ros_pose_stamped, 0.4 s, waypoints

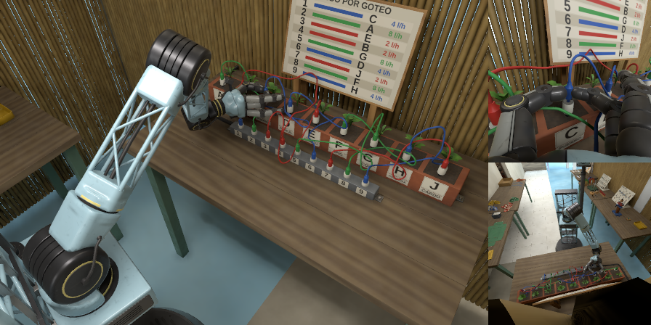R 883 249 146, 97 -25 0, -25 -97 0, 6, tips 0 -17 157, 30 95 177, 0 13 160, -30 94 176. Base. Camera 120 -594 953, 42 56 -72, 76 -65 -6
pose: {position: {x: 0.8835, y: 0.2491, z: 0.1462}, orientation: {x: 0.700, y: -0.090, z: 0.702, w: 0.090}}
gripper: {position: 0.0063}
thumb: {thumb_x: 0.0000, thumb_y: -0.0168, thumb_z: 0.1575}
index: {index_x: 0.0303, index_y: 0.0950, index_z: 0.1766}
middle: {middle_x: 0.0000, middle_y: 0.0128, middle_z: 0.1599}
ring: {ring_x: -0.0303, ring_y: 0.0939, ring_z: 0.1760}
base: {forward: 0.0000, left: 0.0000, turn_left: 0.000}

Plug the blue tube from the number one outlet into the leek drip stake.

pose: {position: {x: 0.8834, y: 0.2493, z: 0.1418}, orientation: {x: 0.700, y: -0.091, z: 0.702, w: 0.090}}
gripper: {position: 0.0000}
thumb: {thumb_x: 0.0000, thumb_y: 0.0012, thumb_z: 0.1465}
index: {index_x: 0.0303, index_y: 0.0950, index_z: 0.1756}
middle: {middle_x: 0.0000, middle_y: -0.0151, middle_z: 0.1410}
ring: {ring_x: -0.0303, ring_y: 0.0943, ring_z: 0.1758}
